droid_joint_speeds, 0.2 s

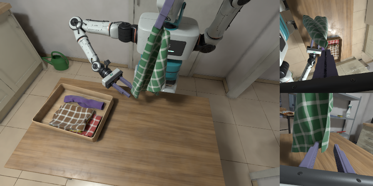R joints 95 99 -130 136 9 23 -131, 353 -153 153, 48 87 -14, 88 -48 0, 45. L joints 161 1 -107 53 -24 100 146, 336 -62 550, 21 -29 -93, 97 -4 23, 3. Torso joints 306. Base. Camera 829 -77 800, -59 -3 -80, -14 99 6

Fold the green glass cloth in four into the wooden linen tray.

[-0.08, -0.03, 0.07, 0.00, 0.07, -0.01, -0.05, 0.65, 0.00, 0.00, 0.00, -0.01, 0.00, 0.01, 0.00, 1.00, -0.001, 0.000, 0.000, 0.00]
